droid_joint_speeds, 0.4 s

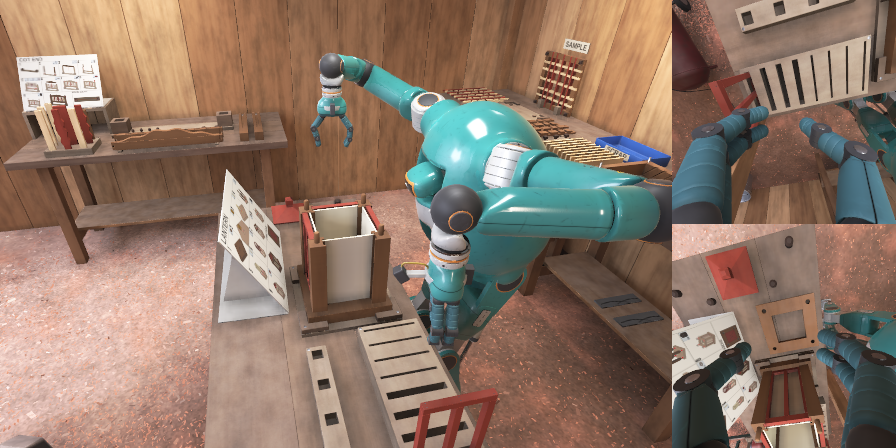R joints 89 90 -45 124 113 -102 -110, 357 -280 292, 0 1 -100, -99 15 0, 73, tips 0 -46 146, 12 45 146, -12 45 146. L joints 122 121 -103 112 -76 91 -91, 327 502 239, -1 0 -100, -28 -96 0, 34, tips 0 26 145, 12 -25 146, -12 -25 146. Torso joints 455. Base. Camera 599 964 766, -17 -83 -53, -98 20 -1

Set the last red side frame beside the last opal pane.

[0.00, 0.00, 0.00, 0.00, 0.00, 0.00, 0.00, 0.42, 0.000, 0.000, 0.000, 0.000, 0.000, 0.000, 0.000, 0.000, 0.000, -0.27, -0.10, -0.12, -0.68, 0.02, -0.24, -0.10, 0.74, 0.000, 0.000, 0.000, 0.000, 0.000, 0.000, 0.000, 0.000, 0.000, 0.000, 0.000, 0.000, 0.000]
